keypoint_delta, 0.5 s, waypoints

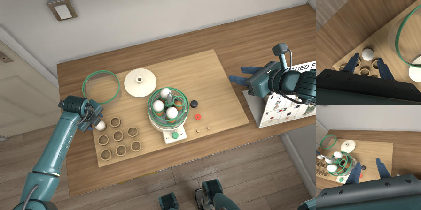R 256 524 308, -44 70 57, 79 0 61, 44. L -274 726 208, -7 100 5, 56 0 83, 55. Base. Camera 1682, -2 93 36, 100 2 0

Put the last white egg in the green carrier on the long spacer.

L503550499501499500501499500
